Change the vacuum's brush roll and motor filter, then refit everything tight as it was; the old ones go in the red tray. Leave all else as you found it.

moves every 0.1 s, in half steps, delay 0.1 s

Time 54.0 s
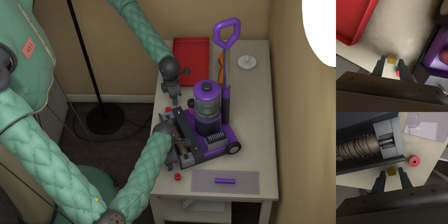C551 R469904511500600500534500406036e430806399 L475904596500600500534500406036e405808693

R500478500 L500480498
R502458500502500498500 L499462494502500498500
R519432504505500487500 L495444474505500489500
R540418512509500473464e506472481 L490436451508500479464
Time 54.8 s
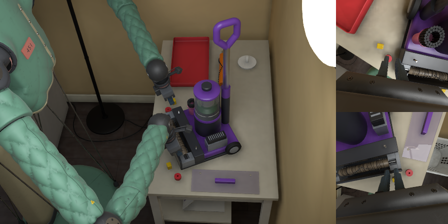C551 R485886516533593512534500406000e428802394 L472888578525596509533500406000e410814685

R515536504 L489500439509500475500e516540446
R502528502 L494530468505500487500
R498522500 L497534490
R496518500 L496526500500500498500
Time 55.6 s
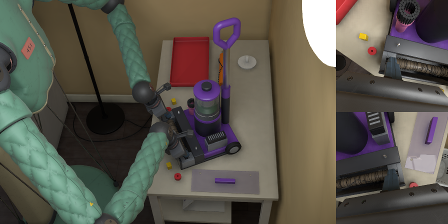C551 R488895516540591514534500406000e426806396 L471895566540591514534500406000e410822676

R495500511 L505500489
R495500511 L505500489
R495500509 L501500494
hold
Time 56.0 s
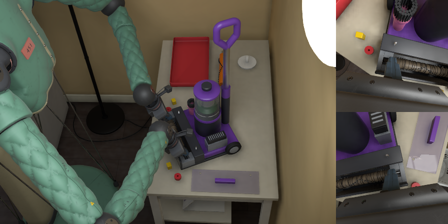C551 R488895518540591514533500406000e426807397 L472895565540591515534501406000e411823674

hold
R495490507 L500490496
R495478507 L500478496e512492501
R497464506 L500464496e514488502
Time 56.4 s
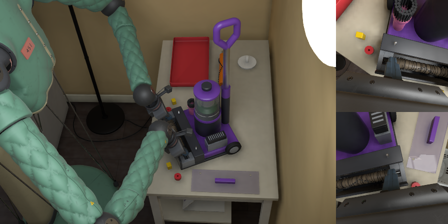C551 R488895518540591513533499406000e426807397 L471895565540591515534501406000e411823674

R495452507 L500452496e513486505
R495430509 L500430498e515482508
R494416517500502502500 L503414506496504502500e518470520
R489430546497512512500 L513430539493514513500e510446549
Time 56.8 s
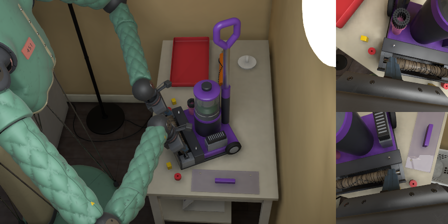C551 R488883518540591513533499406000e429802395 L472883565539591515533501406000e414818678

R485456578497522525500 L525458576491522523500e497426575
R481478601495526531500 L533478599491528527500e489416584
R480492609496530533500 L534492605491530531500e487420576
R480498607498530532500e546536618 L530498599492530531500e491428559
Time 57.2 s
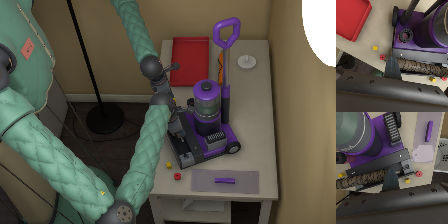C551 R486875531527596505520499402000e438806409 L476875580527596507520502402000e413805691

R482496605501526530500e537534614 L527496597493528529500
R484498605503522524500e527534612 L523496594497522525500
R486500606502518518500e523532612 L519500594498518518500
R490504608503512512500e521526610 L513502595497512510500
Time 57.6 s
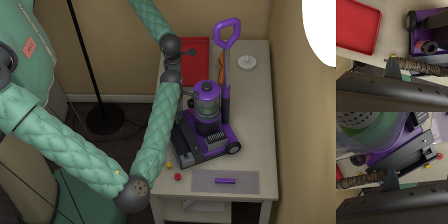C551 R483876556505600499498499400000e447815438 L483876605504600501498501400000e408788705

R494506607503506508500e517520609 L505504596499506506500
R497504611e515514613 L503506600
R501504611e515510611 L501508599
R500506609e511508610 L501508597
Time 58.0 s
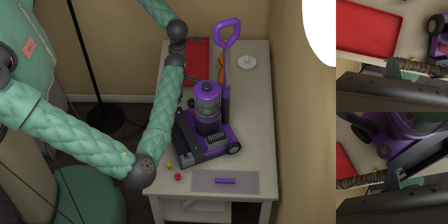C551 R482878579500600498494498400000e450818460 L485879628500600501494501400000e400780713

R500506607e507504612 L501506597
R500506607e503500612 L501504595
R500506607e499498615 L501506595
R499506611e498494619 L499508599
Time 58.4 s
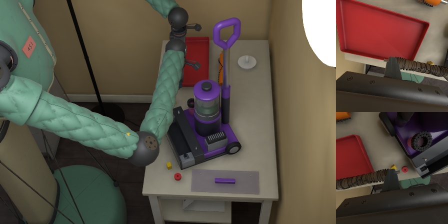C551 R483881601499600498494498400000e451818483 L486881651500600501494501400000e392773719

R500506609e494490620 L499508597
R500508607e487488618 L501512595
R501514597e483486613 L500518585
R499532564e477494583 L498534553
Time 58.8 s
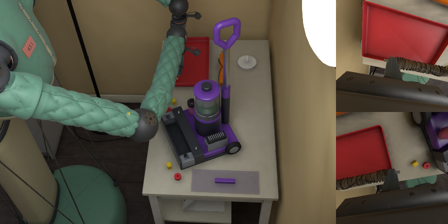C551 R484885624499600498494498400000e449816505 L487884673500600500494500400000e386768722

R497546530e476506553 L498548518
R497544508e480510533 L500544496
R496534502e485508526 L499536492
R498526504e487504526 L497528492
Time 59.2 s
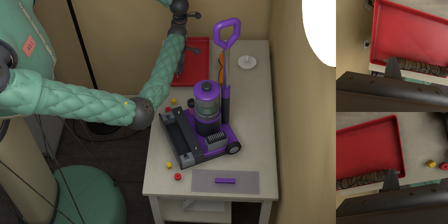C551 R484895629499600498494498400000e446818510 L487894679500600500494500400000e388772721

R496520504e487502526 L495524493
R496510504 L497512492
R496500504
hold
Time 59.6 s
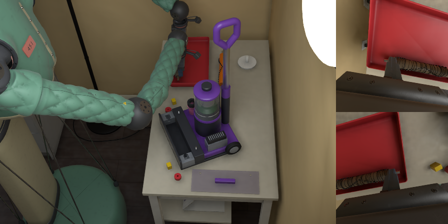C551 R484899629500600499494499400000e445819511 L487899679500600501494501400000e388774720

hold
R496496498 L498498498
R495496493 L496496504
R494496487 L495496511
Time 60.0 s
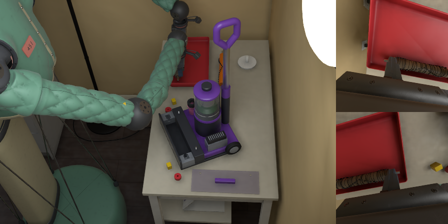C551 R483899629500600499494499400000e445819510 L487899679500600500494500400000e388774720

R496492482 L500492514
R508482481502500496500 L511482507500500498500
R526474483501500492500 L526472497499500494500
R556478477498502486500 L556476483498500486500
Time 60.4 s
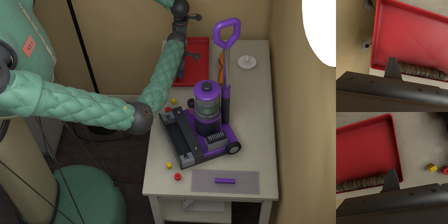C551 R485897626502600500494500400000e446819507 L489897681501600500494500400000e388773720

R581484473498502480500e525470505 L585486472499502478500
R599488466499502474500e529466503 L603490466499502474500
R603490466499502474500e523470503 L605488468499502472500
R603490466499500474500e519472510 L603488468499502472500
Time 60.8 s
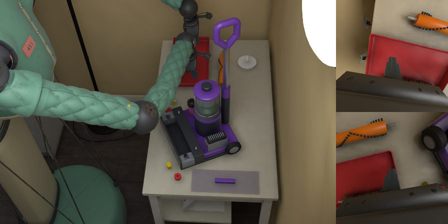C551 R504894620518598499492500400000e451814504 L508894676517598498493500400000e394777717

R599488467499500472500e517474512 L603488466499500472500
R593486469497502472500e514476517 L599486469497500474500
R581490473497502476500e508482521 L585490472497502476500
R558500481500500484500e503488524 L558500481500502482500
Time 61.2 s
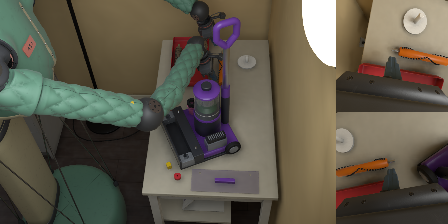C551 R526893613537593496492500400000e456809502 L531893669536593496492499400000e402784710

R529510489501500492500 L531510488501500490500
R507508495500500496500 L511508495
R500500498 L500500496500500498500
hold
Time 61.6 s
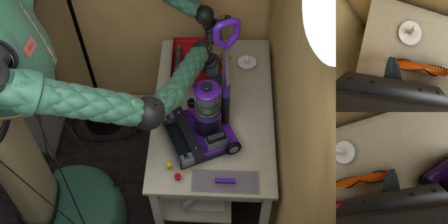C551 R532895611542591496492500400000e456808503 L537895667542591496491500400000e406788706

hold
hold
hold
hold
R496504502 L495512494
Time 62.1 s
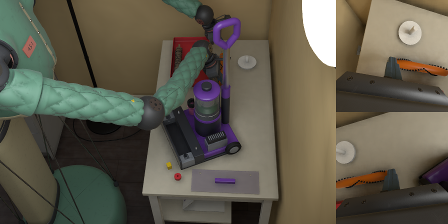C551 R532895611542591496492500400000e456808503 L537895667542591496491500400000e406788706

R497512506 L493526493
R497516506 L495520493
R498514504
R499508506 L497496492
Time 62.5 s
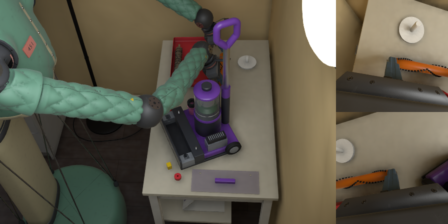C551 R532898613542591496492500400000e455808505 L537899666542591496491500400000e406790705

R499500508 L497496488
R497496508 L496496484
R499496508 L498496486
L499496490
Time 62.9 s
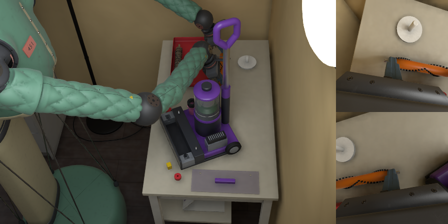C551 R532899615542591496491500400000e454809509 L536899664542591496491500400000e407791704

R498496504
hold
hold
R495494494 L498494502
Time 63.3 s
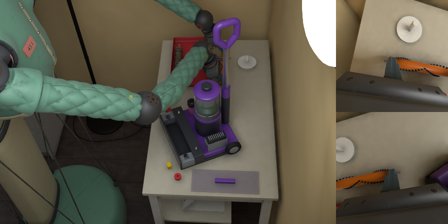C551 R532899615542591496491499400000e454809510 L537899664542591497492500400000e407791704

R494492487 L499492510
R497494490 L499492506
R500496500 L497496494
R499498510 L496500486
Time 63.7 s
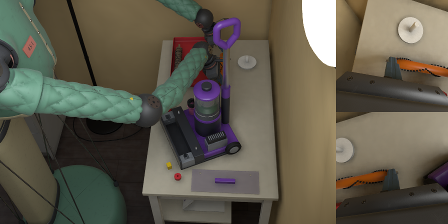C551 R532899614542591496492500400000e454809508 L537899665542591496491500400000e406790705

R499502510 L496502486
hold
hold
R495496494 L498496500
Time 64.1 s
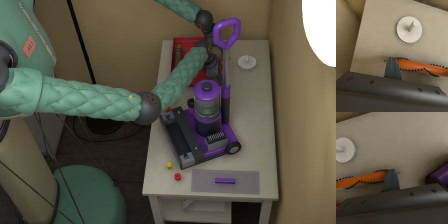C551 R532899615542591496491499400000e454809510 L537899664542591497492500400000e407791704

R494494487 L499494508
R497492490 L499492506
R498494498 L496492496
R499500508 L495500489
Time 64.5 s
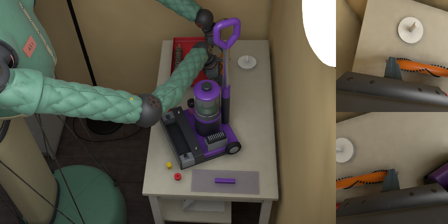C551 R532899614542591496492500400000e454809508 L537899665542591496491500400000e406790705

R499504510 L496506486
R499502506 L497504490
R496502504
hold
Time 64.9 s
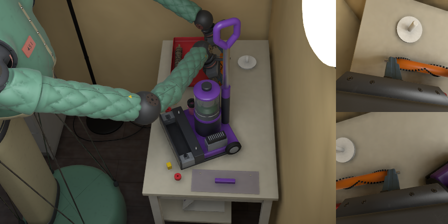C551 R532899615542591496491499400000e453809510 L536899664542591497492500400000e407791704

hold
R494482503e503490512 L495482489498500500500e510496497
R488462497502498500500e513488492 L486462485498498500500
R466444486502496500500e516492462 L463444474500496500500
R440438471502492500500e515500436 L433438457498494500500
